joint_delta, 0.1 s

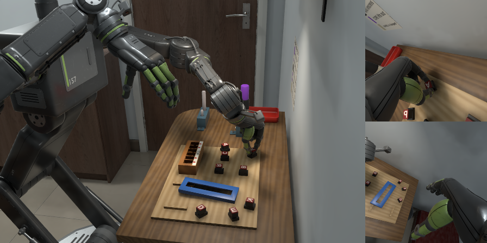R joints 100 57 -65 117 -103 98 -124, 453 -231 324, 0 0 -100, 100 0 0, 96, tips 15 -12 123, 21 106 124, 4 106 125, -13 107 122, -28 104 102. L joints 80 3 -96 52 53 -95 115, 614 94 34, 0 0 -100, -45 -89 0, 4, tips 15 -33 124, 16 -60 125, 6 -44 69, -10 -40 61, -21 -40 55. Torso joints 407. Base. Camera 807 -883 625, -35 82 -44, 93 37 -5

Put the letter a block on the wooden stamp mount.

Rt500500500i500500500m500500500r500500500 L506509501520500497495496t503473489i505526488m500500498r500500498l500500498 B500500500
